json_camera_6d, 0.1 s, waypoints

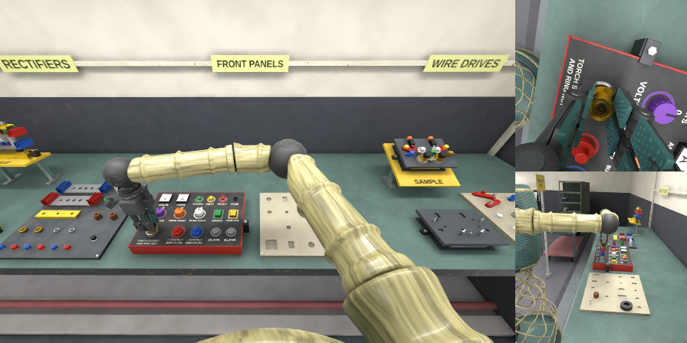R -391 184 717, 0 79 61, 0 -61 79, 25. Base. Head -12 38. Camera 1486, 0 -79 -61
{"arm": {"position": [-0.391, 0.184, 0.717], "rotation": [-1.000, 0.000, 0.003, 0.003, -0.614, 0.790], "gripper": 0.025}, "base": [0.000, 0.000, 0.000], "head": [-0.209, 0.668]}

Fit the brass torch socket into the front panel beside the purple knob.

{"arm": {"position": [-0.391, 0.198, 0.727], "rotation": [-1.000, -0.013, 0.012, 0.017, -0.613, 0.790], "gripper": 0.000}, "base": [0.000, 0.000, 0.000], "head": [-0.194, 0.669]}
